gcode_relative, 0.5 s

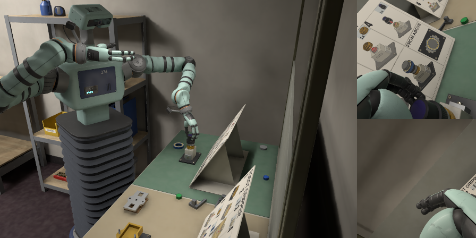R 492 -92 1446, -10 99 5, 97 10 -22, 81, tips 13 -10 103, 18 89 104, 3 90 105. L 401 308 974, 0 1 -100, -100 4 0, 30, tips 14 -17 105, 21 -59 105, 5 -60 105. Base. Camera 1325 -565 1589, -70 60 -38, 65 76 0

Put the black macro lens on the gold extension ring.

T1 G91 G1 X0.1 Y0.0 Z0.0
T2 G91 G1 X-0.7 Y0.0 Z-0.8 A-0.3 B0.5 C-42.8 S12.8
T2 M100 (thumb) 0.4 -13.6 -3.9
T2 M100 (index) -1.8 5.5 -1.4
T2 M100 (middle) -0.1 6.3 -1.8
